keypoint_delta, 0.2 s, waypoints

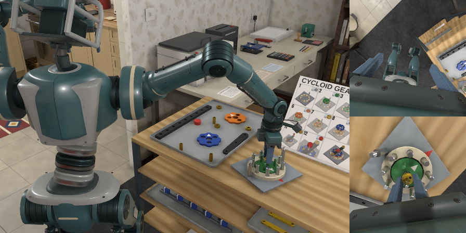R 326 716 1014, 0 100 -1, 0 -1 -100, 24. L -375 408 1346, 0 100 0, 100 0 -2, 110. Base. Camera 780, -1 47 88, 100 1 0

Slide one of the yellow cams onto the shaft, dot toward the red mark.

R501501500499500475499501524 L500500500 B500500500
